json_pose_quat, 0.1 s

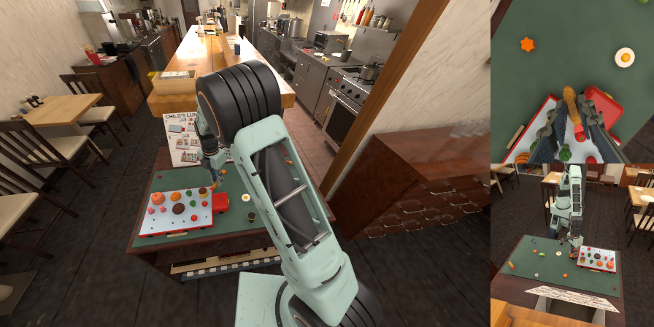R 460 311 117, 0 -1 -100, -43 -90 1, 20. Base. Camera 1 142 707, 70 6 -71, 8 -100 0
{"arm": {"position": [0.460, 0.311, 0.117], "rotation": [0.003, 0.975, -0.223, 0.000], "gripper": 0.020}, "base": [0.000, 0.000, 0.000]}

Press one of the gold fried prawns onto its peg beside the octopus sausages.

{"arm": {"position": [0.438, 0.342, 0.118], "rotation": [0.001, 0.996, -0.086, 0.000], "gripper": 0.001}}
